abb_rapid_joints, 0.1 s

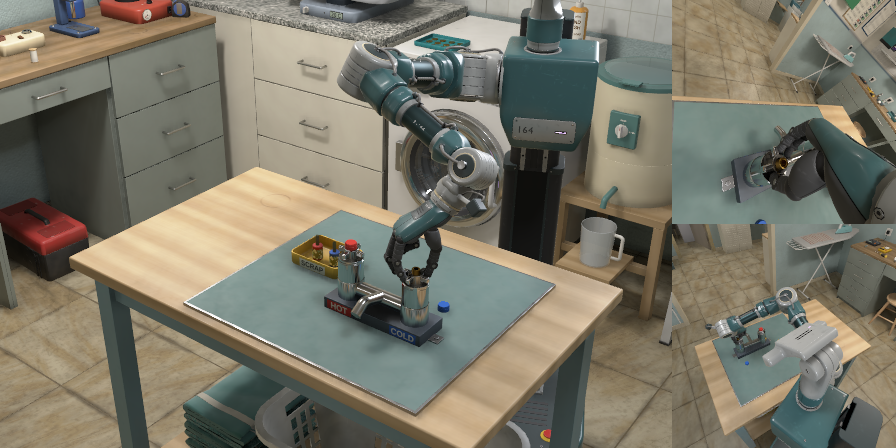R joints 110 31 -120 93 77 -92 127, 593 -179 140, -1 1 -100, 37 -93 -1, 31, tips 15 23 124, 23 69 126, 7 69 126, -10 43 56, -22 41 51. Torso joints 674. Base. Camera 2014 59 1001, -85 -23 -47, -26 97 -1
MoveAbsJ [110.0,30.6,-119.9,92.8,77.0,-92.4,127.3], vmax, fine, tool0;
g_MoveTo 30.7;
Set_thumb [15.3,22.9,124.3];
Set_index [22.9,68.7,125.7];
Set_middle [6.7,68.6,125.6];
Set_ring [-10.3,42.8,56.3];
Set_little [-21.9,41.5,51.1];
Set_torso [673.9];
Set_base [0.0,0.0,0.0];

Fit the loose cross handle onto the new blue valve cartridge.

MoveAbsJ [112.7,30.7,-119.8,93.0,78.8,-93.2,125.5], vmax, fine, tool0;
g_MoveTo 32.7;
Set_thumb [15.3,20.9,124.3];
Set_index [22.9,70.7,125.7];
Set_middle [6.7,70.6,125.6];
Set_ring [-10.6,42.3,55.9];
Set_little [-21.4,41.3,51.5];
Set_base [-0.1,0.0,0.0];
